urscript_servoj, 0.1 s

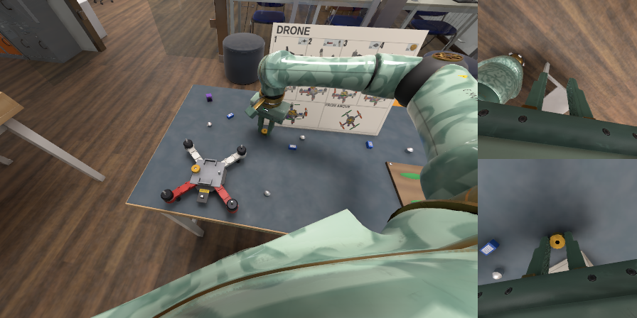R joints 91 50 -91 104 114 -102 -42, 492 -244 21, 0 -1 -100, 78 62 -1, 23. L joints 75 82 -56 94 130 -124 -34, 437 519 121, 0 0 -100, 100 3 0, 31. Torso joints 278. Base. Head -20 57. Camera 156 -24 439, 51 -19 -84, -34 -94 0
servoj([1.5925, 0.8661, -1.5842, 1.8159, 1.9946, -1.7786, -0.7350]) # right
rq_move(201) # right
servoj([1.3099, 1.4240, -0.9733, 1.6465, 2.2720, -2.1598, -0.5879]) # left
rq_move(183) # left
set_torso([0.278])
set_base([0.000, 0.000, 0.0000])
set_head([-0.3496, 0.9989])

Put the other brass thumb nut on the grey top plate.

servoj([1.6278, 0.8725, -1.5754, 1.8355, 2.0434, -1.8200, -0.7674]) # right
rq_move(227) # right
servoj([1.3094, 1.4255, -0.9732, 1.6474, 2.2721, -2.1585, -0.5891]) # left
set_base([0.000, 0.000, 0.0004])
